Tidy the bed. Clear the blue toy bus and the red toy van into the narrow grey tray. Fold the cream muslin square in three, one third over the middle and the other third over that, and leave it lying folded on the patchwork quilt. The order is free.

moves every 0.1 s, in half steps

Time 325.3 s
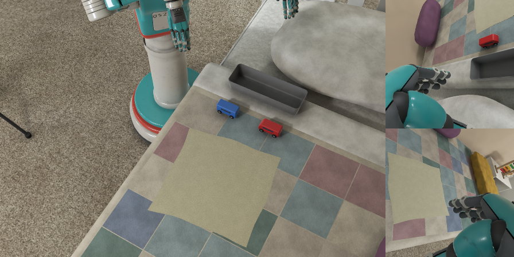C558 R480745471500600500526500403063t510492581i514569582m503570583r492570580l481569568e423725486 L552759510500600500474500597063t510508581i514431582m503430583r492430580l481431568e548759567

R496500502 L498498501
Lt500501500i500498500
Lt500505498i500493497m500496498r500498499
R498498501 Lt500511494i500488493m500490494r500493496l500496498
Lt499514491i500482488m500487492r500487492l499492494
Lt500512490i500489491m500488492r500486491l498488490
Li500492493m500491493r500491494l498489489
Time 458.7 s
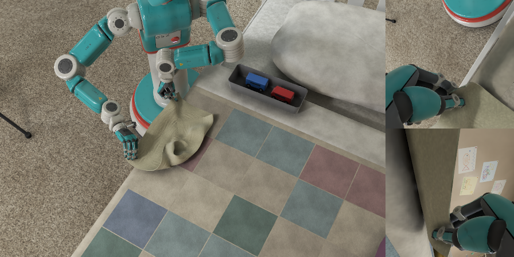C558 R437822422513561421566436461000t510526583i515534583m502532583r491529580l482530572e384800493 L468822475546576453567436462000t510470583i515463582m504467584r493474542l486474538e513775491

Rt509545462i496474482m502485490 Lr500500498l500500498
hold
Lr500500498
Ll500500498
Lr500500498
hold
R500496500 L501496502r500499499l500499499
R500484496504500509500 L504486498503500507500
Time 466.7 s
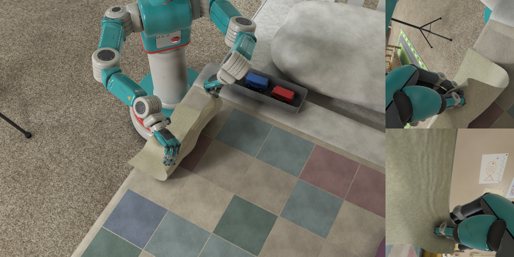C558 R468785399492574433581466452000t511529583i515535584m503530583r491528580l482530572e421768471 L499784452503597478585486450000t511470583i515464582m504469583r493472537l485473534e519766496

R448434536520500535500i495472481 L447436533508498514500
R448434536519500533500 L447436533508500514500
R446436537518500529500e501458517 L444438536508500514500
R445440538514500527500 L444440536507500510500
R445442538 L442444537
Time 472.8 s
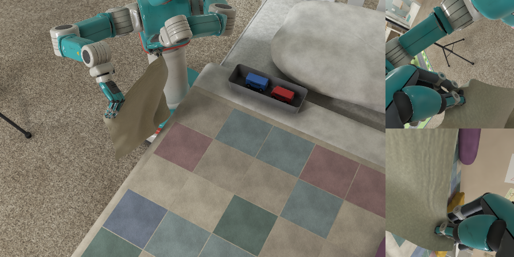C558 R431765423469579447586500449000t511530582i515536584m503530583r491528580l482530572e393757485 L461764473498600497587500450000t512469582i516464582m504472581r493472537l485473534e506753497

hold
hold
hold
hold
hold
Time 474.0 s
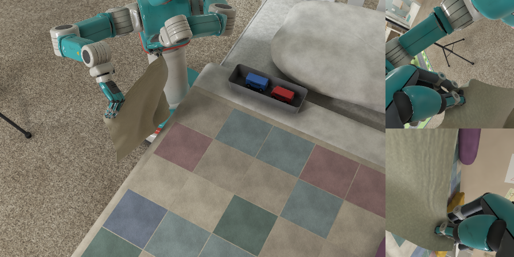C558 R431765423469579447586500449000t511530582i515536584m503530583r491528580l482530572e393757485 L461764473498600497587500450000t512469582i516464582m504472581r493472537l485473534e506753497

R504534500 L505536502
R510548498 L511550500
R516554493 L517554494498500501500
R529550487 L532548488493500503500
R541540479 L545538482488500508500e544526506
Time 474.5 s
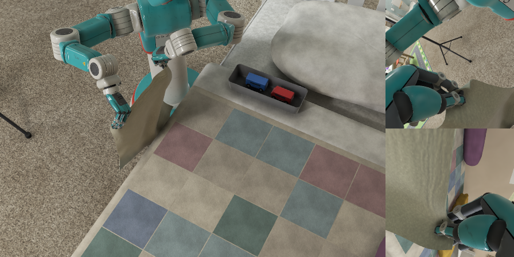C558 R434777420469579447586500449000t511530582i515536584m503530583r491528580l482530572e393761484 L464776471497600495587500450000t512469582i516464582m504472581r493472537l485473534e513761495

R550530475 L552530479484500509500
R552526475 L553526476485500507500
R552524475497500493500 L552524475487500501500
R551524473492500486500 L552524475490500493500
R550524474490500483500 L552524475491500489500
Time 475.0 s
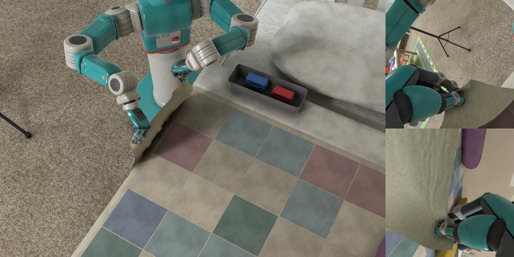C558 R448784413473579445586494449000t511530582i515536584m503530583r491528580l482530572e403762477 L478783463494598484586497450000t512469582i516464582m504472581r493472537l485473534e522766497

R550524475489498481500 L552524475492500486500
R550524475489498481500 L550524475492500486500
R550526475487500482500 L550524475492500488500
R550526475487500482500 L551524477492500488500
R550526475489500481500 L551524477492500486500
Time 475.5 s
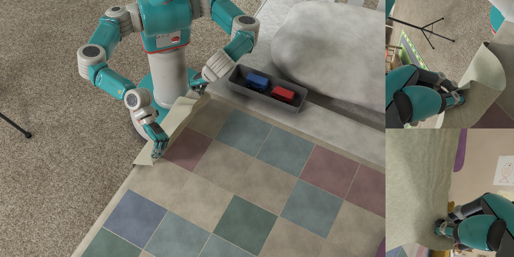C558 R461791405486576437584475451000t511530582i515536584m503530583r491528580l482530572e412768472 L491790455505597477585484450000t512469582i516463582m504472581r493472537l485473534e524768497

R550526475489500481500 L550524475492500486500
R548526476488500479500 L550524475492500486500
R548526476487500480500 L550524475493500485500
R547524477487500482500 L549524478494500487500
R540520482491500484500 L540520482493500490500t507461463
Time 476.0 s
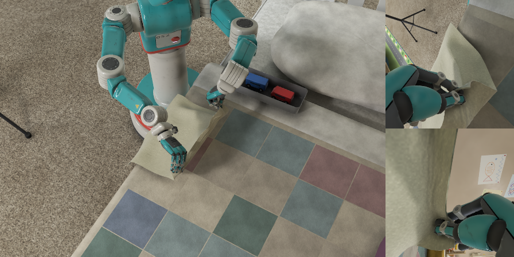C558 R475798396499571429577456455000t511530582i515536584m503530583r491528580l482530572e425778469 L505796447516594471582471452000t512469582i516463582m504472581r493472537l485473534e522769496

R530516489494500487500 L530514489494498492500
R514508498 L515506495
hold
L499500507499500498500
R495500509
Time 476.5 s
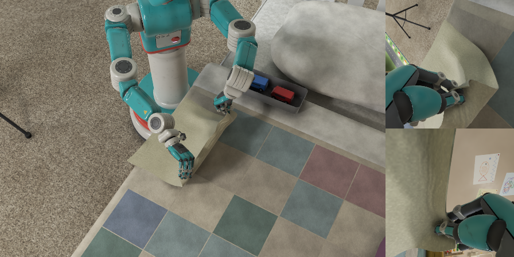C558 R480800394503569427575450456000t511530582i515536584m503530583r491528580l482530572e433780470 L509798445520593468581466453000t512468582i516463582m504472581r493472537l485473534e521770495

hold
hold
L498498505
hold
hold
hold
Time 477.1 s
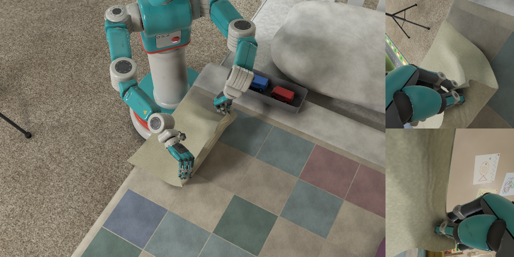C558 R479800394503569427575450456000t511530582i515536584m503530583r491528580l482530572e432780470 L509798445520593468581466453000t512468582i516463582m504472581r493472537l485473534e521770495

R488508518502500505500 L499508512
R478516529506500513500 L499518518
R471524539508502518500 L496528521e525514511
R466528541511502519500e454494501 L494534525
R462534539508500514500i495471481e460500498 L485538526
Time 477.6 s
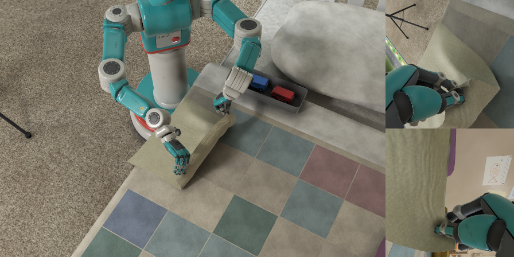C558 R474805400495573431579461453000t511530582i515536584m503530583r491528580l482530572e423780469 L509804448520593468581466453000t512468582i516463582m504472581r493472537l485473534e526772498

R463538534506500508500 L477542528
R465542529 L470544526
R465544524501500502500 L466544526
R465544520 L463544525
R467542519 L462544523
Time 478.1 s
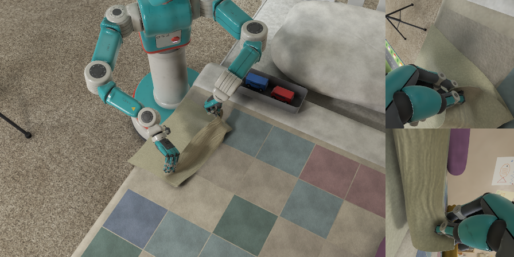C558 R466815407492574433581465453000t511530582i515536584m503530583r491528580l482530572e412785471 L501815454520593468581466453000t512468582i516463582m504472581r493472537l485473534e531778500

R471534518 L470536520
R478526514 L477526517
R488514508 L488514512
R495510504 L496506506
hold
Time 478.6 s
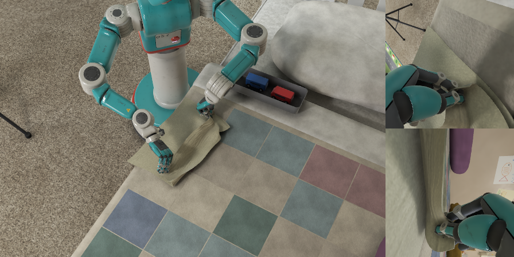C558 R461821409493574433581465453000t511531582i515536584m503530583r491528580l482530572e407789473 L496821457520593468581466453000t512468582i516463582m504472581r493472537l485473534e531781500

hold
hold
Rt507536470i496474485m501491493r500502500l499502500 Lt506464469i496517490m498513488
R498500501t503520488i498490495m500504499r498512502l497510502 Lt501480487i498504497m500498498r500500501l501501502
Rt500498498i499512500m499521501r499525502l498521501 Lt498502498i500488501m501481502r500501504l501501505
Rt499475500i499518499m499523500r500521500l500522500 Lt497527500i500483500m500474502r500502505
